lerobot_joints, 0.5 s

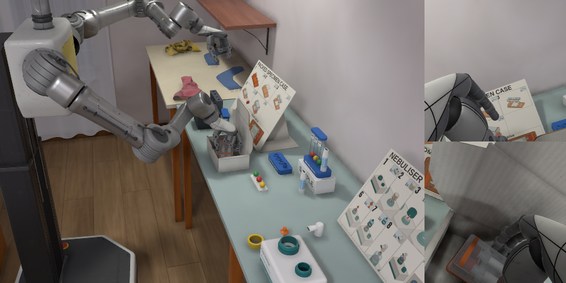R joints 49 15 -64 82 15 -82 83, 687 17 54, -2 2 -100, 98 -18 -2, 50, tips 13 17 134, 25 84 135, 5 84 135, -11 47 60. L joints 81 64 -74 123 45 -73 105, 687 154 390, 22 -24 -95, -95 -26 -16, 15, tips 15 -29 134, 16 -73 135, 7 -47 80, -11 -43 71. Torso joints 797. Base. Camera 410 -1562 965, 12 87 -48, 99 -14 0
{"right_j1.pos": 49.4, "right_j2.pos": 14.9, "right_j3.pos": -64.4, "right_j4.pos": 81.8, "right_j5.pos": 14.8, "right_j6.pos": -81.7, "right_j7.pos": 82.8, "right_grip.pos": 49, "right_thumb_x.pos": 13.1, "right_thumb_y.pos": 17.2, "right_thumb_z.pos": 133.9, "right_index_x.pos": 25.1, "right_index_y.pos": 83.9, "right_index_z.pos": 134.9, "right_middle_x.pos": 5.4, "right_middle_y.pos": 83.8, "right_middle_z.pos": 135.2, "right_ring_x.pos": -10.8, "right_ring_y.pos": 47.0, "right_ring_z.pos": 60.2, "left_j1.pos": 80.9, "left_j2.pos": 64.2, "left_j3.pos": -74.1, "left_j4.pos": 122.9, "left_j5.pos": 45.5, "left_j6.pos": -73.3, "left_j7.pos": 104.9, "left_grip.pos": 14, "left_thumb_x.pos": 14.9, "left_thumb_y.pos": -28.7, "left_thumb_z.pos": 134.4, "left_index_x.pos": 16.2, "left_index_y.pos": -72.7, "left_index_z.pos": 135.5, "left_middle_x.pos": 6.7, "left_middle_y.pos": -46.5, "left_middle_z.pos": 80.0, "left_ring_x.pos": -10.7, "left_ring_y.pos": -43.4, "left_ring_z.pos": 71.1, "t1.pos": 796.8, "forward.pos": 0.0, "left.pos": 0.0, "turn_left.pos": 0.0}

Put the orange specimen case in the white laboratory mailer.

{"right_j1.pos": 48.2, "right_j2.pos": 14.2, "right_j3.pos": -65.5, "right_j4.pos": 78.9, "right_j5.pos": 13.4, "right_j6.pos": -78.7, "right_j7.pos": 83.5, "right_grip.pos": 35, "right_thumb_x.pos": 22.1, "right_thumb_y.pos": 58.2, "right_thumb_z.pos": 121.9, "right_index_x.pos": 23.6, "right_index_y.pos": 63.9, "right_index_z.pos": 131.0, "right_middle_x.pos": 5.2, "right_middle_y.pos": 61.9, "right_middle_z.pos": 128.2, "right_ring_x.pos": -10.8, "right_ring_y.pos": 47.1, "right_ring_z.pos": 60.2, "left_j1.pos": 80.9, "left_j2.pos": 64.2, "left_j3.pos": -74.1, "left_j4.pos": 122.9, "left_j5.pos": 45.4, "left_j6.pos": -73.3, "left_j7.pos": 104.9, "left_grip.pos": 14, "left_thumb_x.pos": 14.6, "left_thumb_y.pos": -29.2, "left_thumb_z.pos": 134.4, "left_index_x.pos": 16.0, "left_index_y.pos": -72.2, "left_index_z.pos": 135.4, "left_middle_x.pos": 6.6, "left_middle_y.pos": -46.7, "left_middle_z.pos": 80.3, "left_ring_x.pos": -10.7, "left_ring_y.pos": -43.0, "left_ring_z.pos": 71.1, "t1.pos": 797.0, "forward.pos": -0.1, "left.pos": 0.1, "turn_left.pos": 0.0}
